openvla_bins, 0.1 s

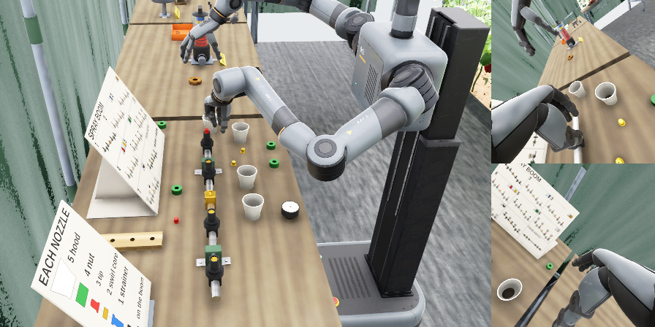R -151 -367 1616, -2 81 59, -98 10 -17, 96, tips 17 -13 122, 29 106 123, 6 107 125, -18 107 121. L -79 -121 1475, -2 82 57, 41 53 -75, 26, tips 17 -25 123, 25 -68 125, 6 -68 124, -13 -40 67. Base. Camera 1716, 2 -82 -57

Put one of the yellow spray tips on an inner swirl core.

128 128 128 128 128 128 255 128 128 128 128 128 128 128 128 128 128 128 128 133 130 132 128 116 120 70 128 128 128 128 128 128 128 128 128 128 128 128 128 128 128
